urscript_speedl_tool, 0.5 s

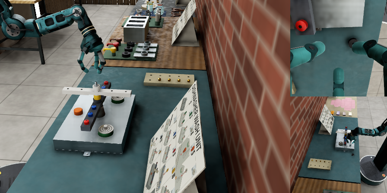R -231 540 1221, -2 100 1, -79 -2 61, 48, tips 0 -32 152, 28 16 152, -28 16 152. Base. Camera 1504, 0 49 87, 100 0 0

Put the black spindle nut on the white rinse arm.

speedl(in_tool([-0.033, 0.111, 0.151, 0.04, 0.00, -0.04]), a=5)
rq_move(173)
set_thumb([0.000, 0.000, 0.000])
set_index([0.000, 0.000, 0.000])
set_middle([0.000, 0.000, 0.000])
set_base([0.000, 0.000, 0.000])
